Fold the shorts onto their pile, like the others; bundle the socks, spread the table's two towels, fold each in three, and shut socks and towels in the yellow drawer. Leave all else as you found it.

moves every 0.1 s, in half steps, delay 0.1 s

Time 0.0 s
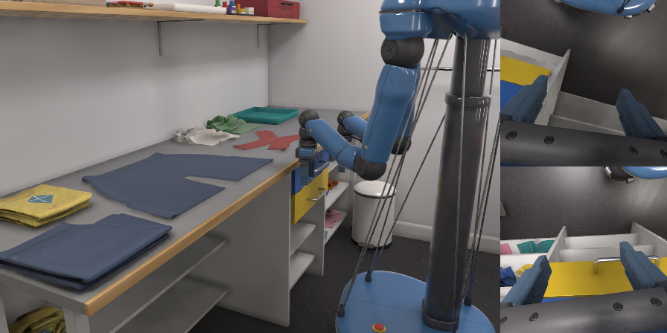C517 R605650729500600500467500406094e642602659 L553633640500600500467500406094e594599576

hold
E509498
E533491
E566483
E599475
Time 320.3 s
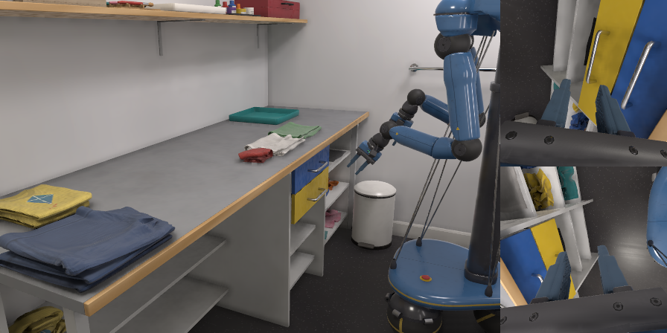C517 R657621738461590520580544460039e753596741 L605645700444578528430438535036e688598624

L440564523504500509500
L442566522504500509497
L442566522504500509497
L447562520504500507500
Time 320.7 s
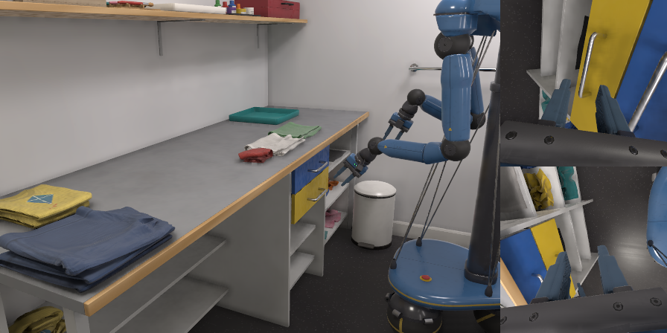C517 R657621738461590520580544460039e753596741 L591660705439574530434432533035e681600633

L460550513503500505500
L475532508
L489514505
hold
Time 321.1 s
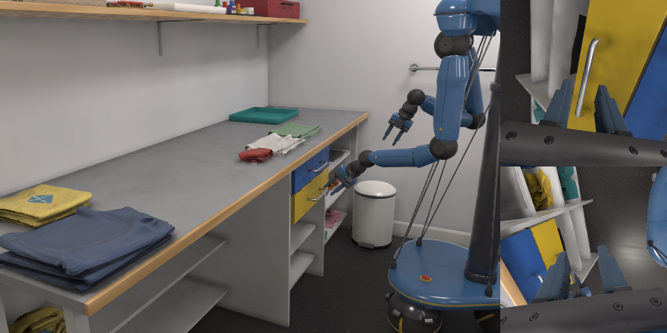C517 R657621738461590520580544460039e753596741 L583669708437571532436430532033e676601638

hold
L495506503
L486514507500500500497
L475520513
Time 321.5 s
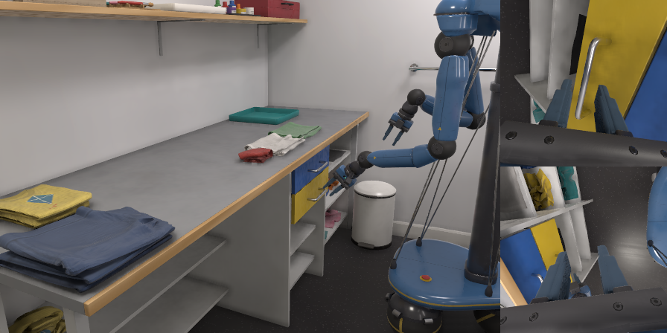C517 R657621738461590520580544460039e753596741 L583670709437571532436430532033e674601640

L470526515
L469530513
L472530512
L479524511
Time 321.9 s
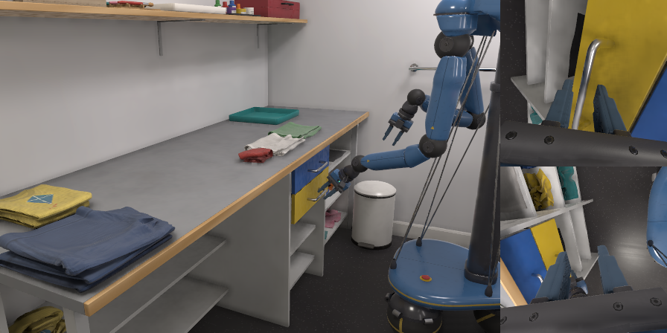C517 R657621738461590520580544460039e753596741 L576676712437571532436430532030e667600646

L484518508
L493510504
hold
hold
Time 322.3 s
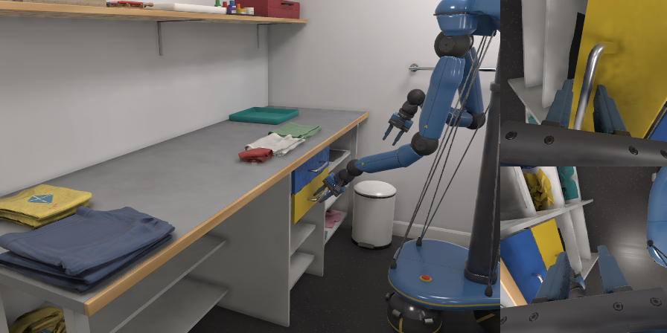C517 R657621738461590520580544460039e753596741 L573679713437571532436430531030e664600649

L500500500500500500470
L500500500
hold
hold
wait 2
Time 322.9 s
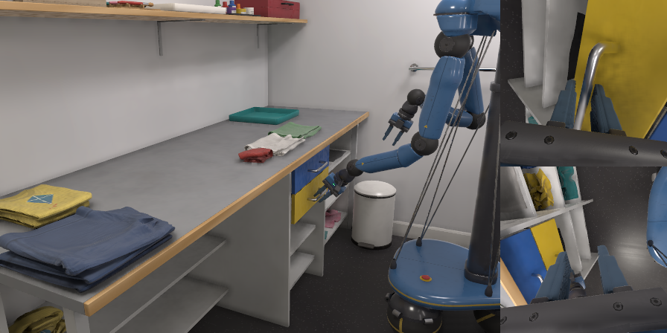C517 R657621738461590520580544460039e753596741 L573679713437571532437429531012e663600649

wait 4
L504502498
L507502496
L511502495
L514502493
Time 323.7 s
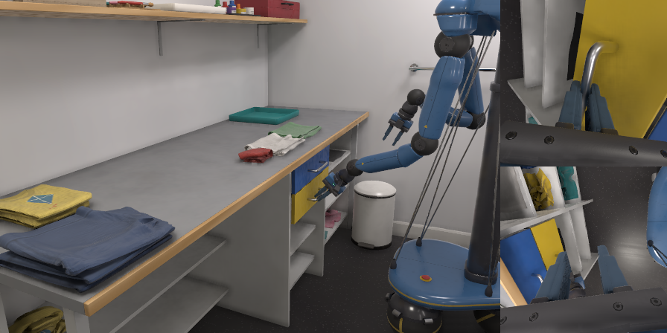C517 R657621738461590520581544460039e753596741 L573679713437571532437429532012e664600649

L518502491
L521502489
L523502488
L523502488
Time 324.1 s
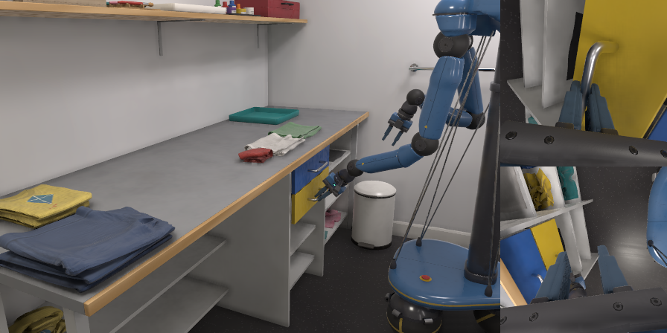C517 R657621738461590520581543460039e753596741 L574679713436570532438429532012e665600648

hold
hold
hold
L525502487
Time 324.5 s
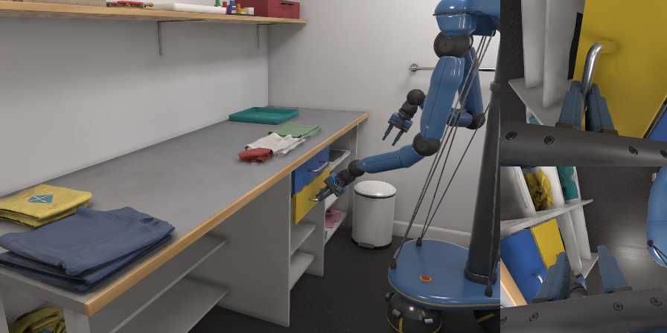C517 R657621738461590520581543460039e753596741 L574679713436570532438429532012e665600647

L534502483
L545502478
L550502475500498496500
L555502475
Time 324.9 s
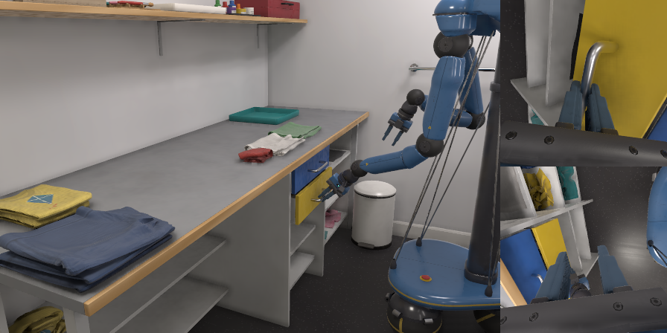C517 R657621738461590520581543460039e753596741 L579679710436570532438429532012e670601643

L555502475499498494500
L555502475
L555502475
L555502475500498496500
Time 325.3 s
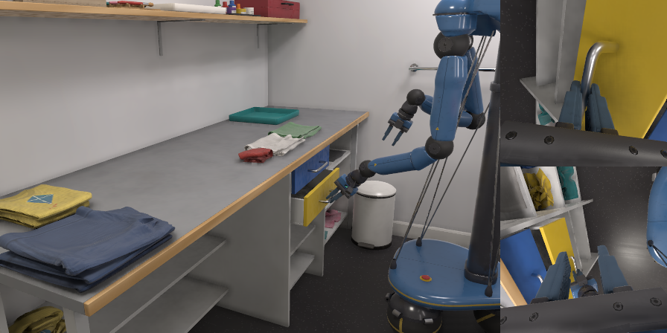C517 R657621738461590520581543460039e753596741 L587679706437571531436430533012e676601637

L555502475499498494500
L555502475
L555502475499500494500
L553502476499500494500
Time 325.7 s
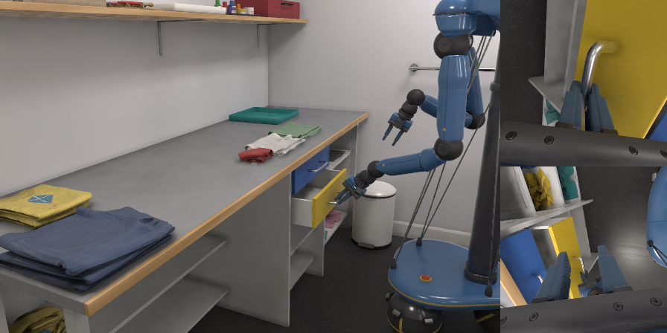C517 R657621738461590520581543460039e753596741 L596679702438572530436431533012e682600631

L553502476499500494500
L555502475498500492500
L555502477
L555502477499500494500
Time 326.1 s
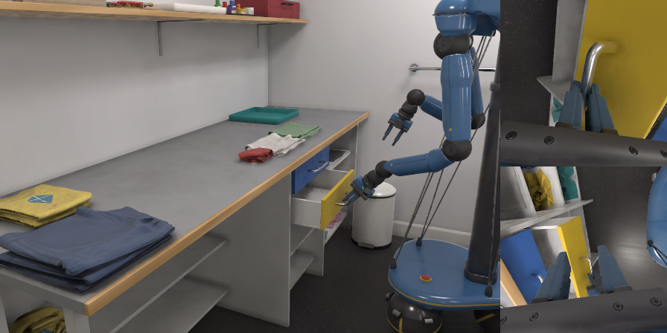C517 R657621738461590520581543460039e753596741 L603679698440574529434433534012e685599627

L555502477499500494500
L555502477500500491500
L554504478
L545502482501500493500
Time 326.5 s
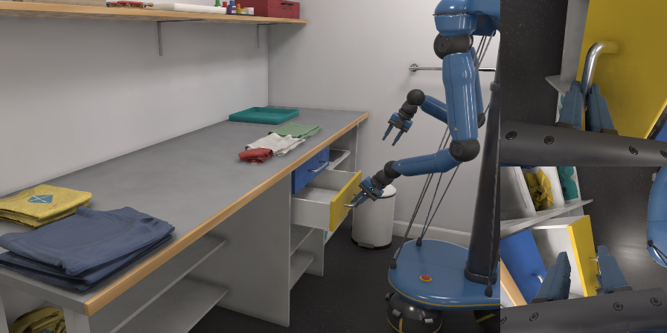C517 R657621738461590520581543460039e753596741 L613679693442576528432435535012e689597619

L538502486
L527502491
hold
hold
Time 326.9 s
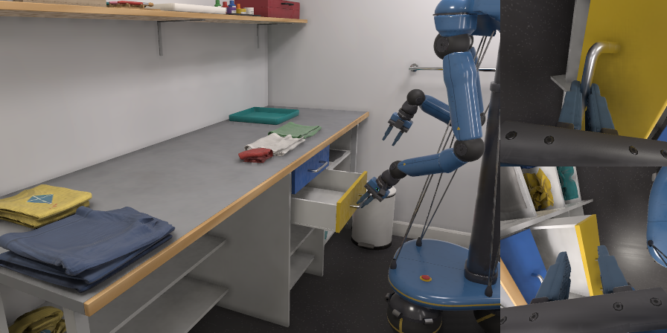C517 R657621738461590520581543460039e753596741 L616679691442577528432436535012e690597616

L523502493502500495504
L532502488
L536502487
L534504487499500494500
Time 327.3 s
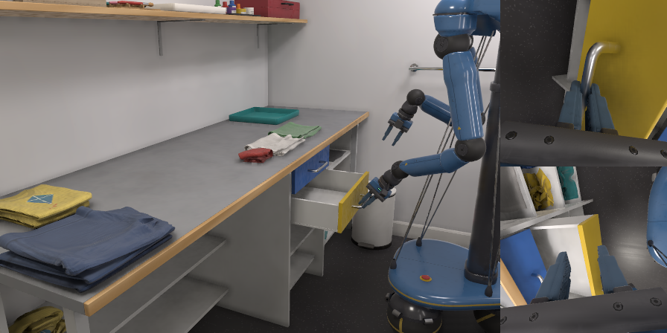C517 R657621738461590520581543460039e753596741 L619679690442577528432436535012e690596614

L534504487
L534504487
L534504487
L534504487501500493500
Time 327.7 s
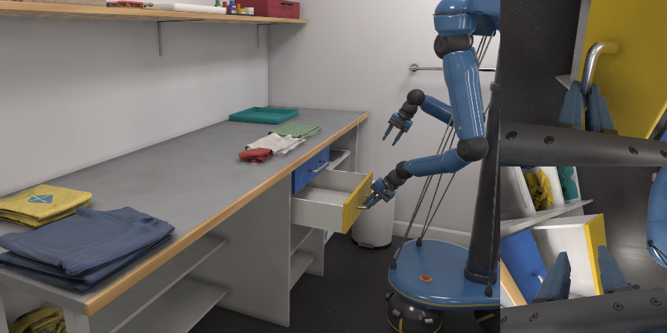C517 R657621738461590520581543460039e753596741 L623679688443578527431437536012e690595610

L534504487
L530504489
L525504492
hold
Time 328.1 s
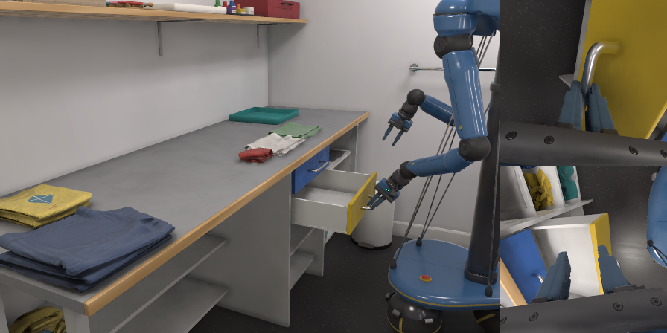C517 R657621738461590520581544460039e753596741 L627679686444578527430438536012e690594607

hold
hold
L521504494
L530504489499500494500
L537504488
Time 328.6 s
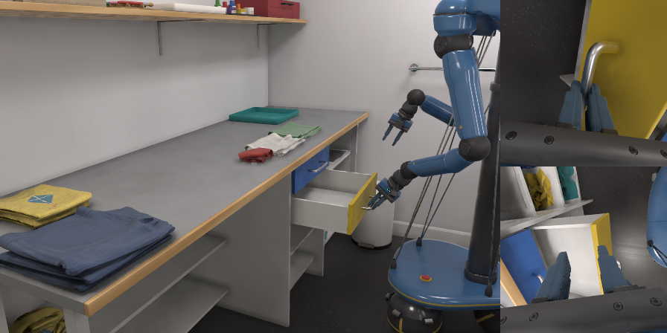C517 R657621738461590520581543460039e753596741 L628679685444578527430438536012e689593606

L537504488
L535504489502500495500
L533504490501500493500
L533504490
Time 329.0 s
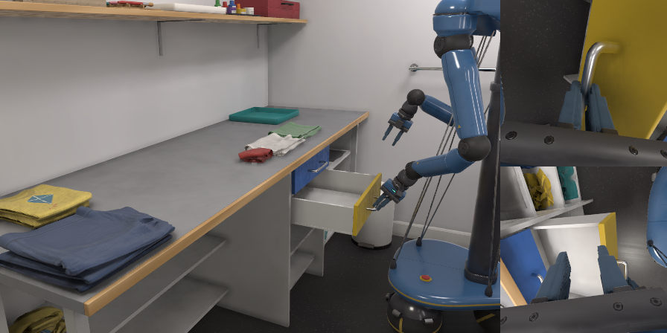C517 R657621738461590520581544460039e753596741 L633679683445579526429439536012e686592602

L531504491
L524504495
hold
hold
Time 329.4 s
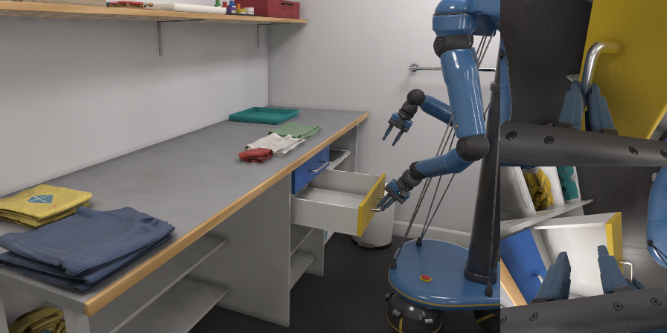C517 R657621738461590520581544460039e753596741 L636679681446580526429440536012e684591599

L522504495497500490500
L531504491497500486500
L533506490497500486500
L533506490497500486500
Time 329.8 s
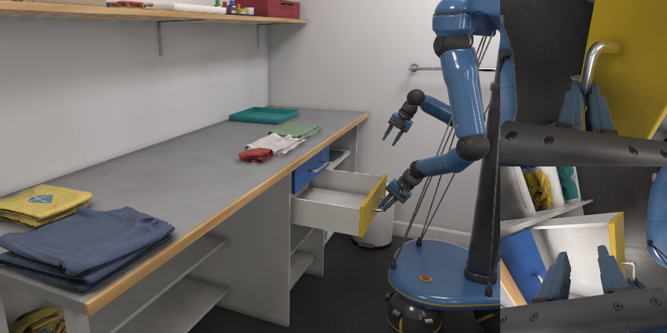C517 R657621738461590520581543460039e753596741 L639679680449583524426444538012e684590598

L533506490496500484500
L533506490496498484500
L533506490495498485500
L531506491497500486500
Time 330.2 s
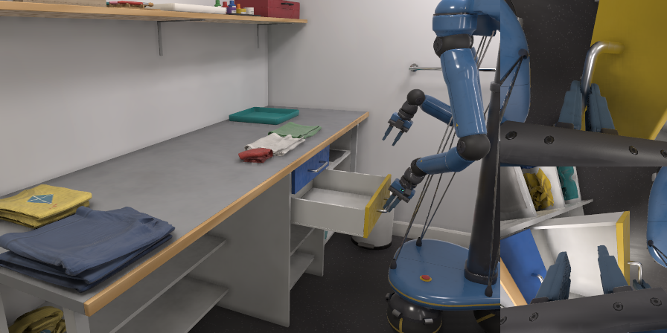C517 R657621738461590520581544460039e753596741 L643680678456587521422451540012e683590597

L524506495499500489500
hold
hold
hold
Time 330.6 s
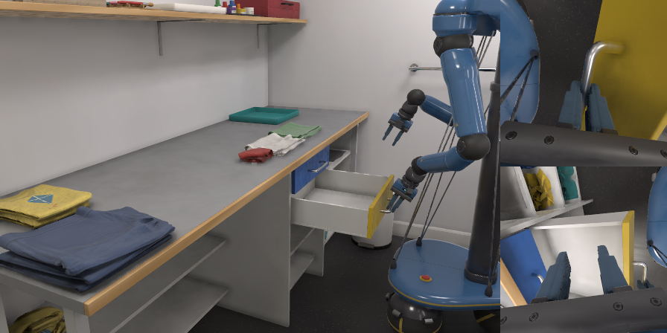C517 R657621738461590520581544460039e753596741 L645680677459589519421455541012e683590596

L507506501500498496518
L504506503
hold
hold
hold
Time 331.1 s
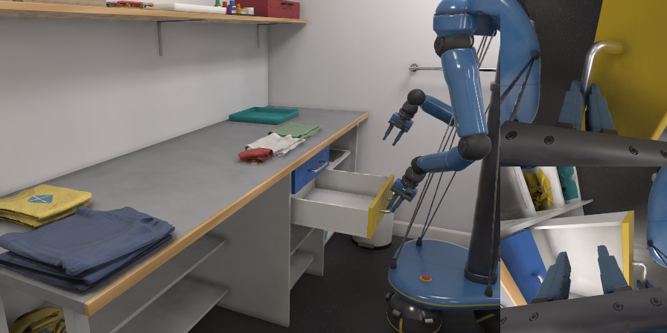C517 R657621738461590520580544460039e754596741 L645680677460589519420455541012e684590597

hold
hold
hold
R498500501 L509480496499500494500
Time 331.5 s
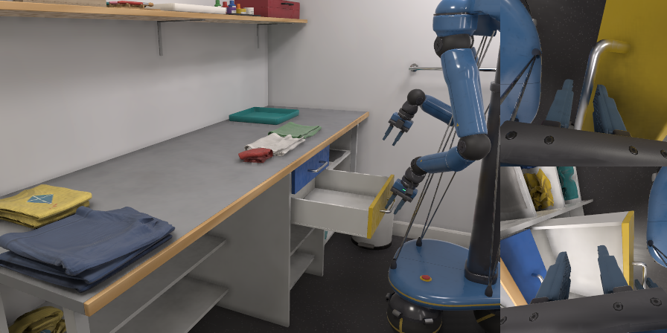C517 R657621738461590520580544460039e753596741 L646680677461590519420456540030e684590597

R496498502 L514456493497500490500
R489496505 L512430496496500491500
R483494511500500500503 L503412501496500491504
R480494514 L494404505496500493500
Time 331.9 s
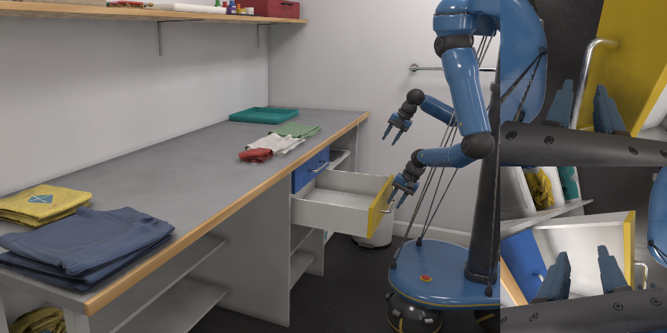C517 R655620739461590520580544460039e751596740 L648669676466593517417462541030e687587593

R479494517500500500505 L487404511498500496507
R474490520501500502500 L479406517500500500500
R467486523 L470408524500500504508
R465482524502500504500 L462414530502500508500
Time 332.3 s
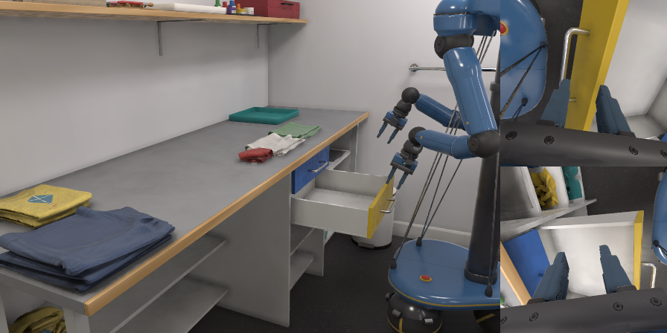C517 R650618743461590520580544460044e745598737 L645648679468593516416464542040e691588596

R467478523502500504503 L453418535504500509503
R469478522502500504500 L446424539504500509500
R469478522502500504500 L443428542504500507503
R469478522502500504500 L440432546504500507500
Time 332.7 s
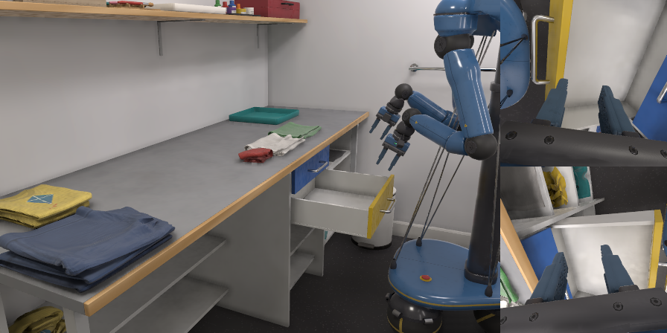C517 R643614748458588521579547460047e737600735 L634630687463591519419458541046e691594608

R468478521502500504503 L437436548503498510503
R466478522502500504500 L433442549503498510500
R463478525 L432446552504500507500
R455478531 L430452553
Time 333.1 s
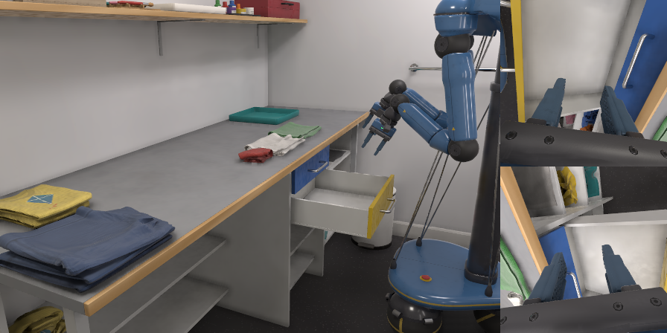C517 R636609753456587522578549461050e727601735 L620616698457588521421452539049e683600627

R447478538499500498503 L429456554500500500503
R441476543498500496500 L429460554498500496500
R439476544497500495500 L429462554497500495500
R439478544497500495500 L428466556497500495500
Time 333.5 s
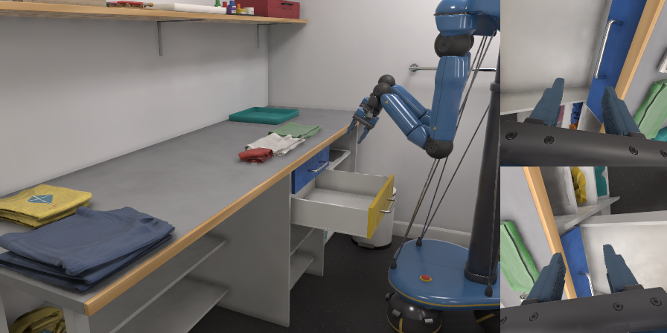C517 R624604762458588521579547461053e709600738 L604607710458588521421453539052e667600648

R438480542497500495500 L428470556498500496503
R438482542497500495500 L425474556498500496500
R438486542497500495503 L424480554497500495500
R435494544498500492500 L424488554496500493500
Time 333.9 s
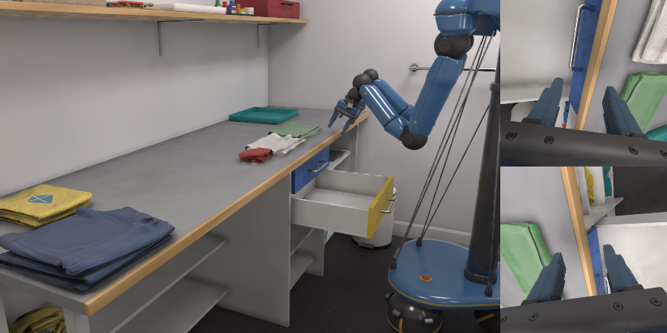C517 R610600771462591519581542460053e692594744 L588601722462590519419457540055e651594665

R430500544497500490500 L424498554495500489500
R426510544493500486500 L423510552493500486500
R426520544491500482500 L424520549491500482500
R427534541490500480500 L426534544493500481500
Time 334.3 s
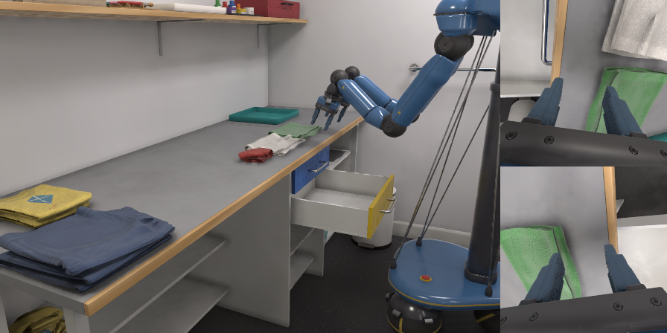C517 R594601782471595514585532458056e675584752 L571601734471595514415468542055e635582678

R433544536491500482500 L434546538493500481500
R453546526494500487500 L454548525493500486500
R473540513496500493500 L475542513496500493500
R490524503 L491526504
